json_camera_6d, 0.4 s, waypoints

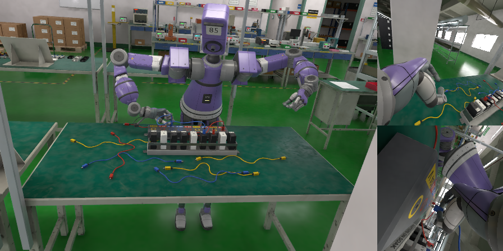R -86 -13 1521, 82 47 -32, 49 -29 82, 2, tips 19 34 107, 19 57 108, 7 45 63, -10 43 56. L 461 -86 1336, -80 58 12, -2 -23 97, 8, tips 18 -30 107, 18 -64 108, 6 -43 74, -10 -40 66. Base. Camera 692, 7 -91 -40
{"right": {"position": [-0.086, -0.013, 1.521], "rotation": [-0.287, 0.834, 0.471, 0.491, -0.294, 0.820], "gripper": 0.002, "thumb": [0.019, 0.034, 0.107], "index": [0.019, 0.057, 0.108], "middle": [0.007, 0.045, 0.063], "ring": [-0.010, 0.043, 0.056]}, "left": {"position": [0.461, -0.086, 1.336], "rotation": [-0.593, -0.780, -0.200, -0.023, -0.232, 0.972], "gripper": 0.008, "thumb": [0.018, -0.030, 0.107], "index": [0.018, -0.064, 0.108], "middle": [0.006, -0.043, 0.074], "ring": [-0.010, -0.040, 0.066]}, "base": [0.000, 0.000, 0.000]}

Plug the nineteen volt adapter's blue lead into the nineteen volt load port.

{"right": {"position": [-0.086, -0.003, 1.524], "rotation": [-0.291, 0.853, 0.432, 0.487, -0.257, 0.835], "gripper": 0.000, "thumb": [0.021, 0.052, 0.096], "index": [0.023, 0.039, 0.094], "middle": [0.007, 0.045, 0.063], "ring": [-0.010, 0.043, 0.056]}, "left": {"position": [0.461, -0.086, 1.336], "rotation": [-0.593, -0.780, -0.200, -0.023, -0.232, 0.972], "gripper": 0.008, "thumb": [0.018, -0.029, 0.106], "index": [0.018, -0.064, 0.108], "middle": [0.006, -0.044, 0.075], "ring": [-0.010, -0.040, 0.066]}, "base": [0.000, 0.000, 0.000]}
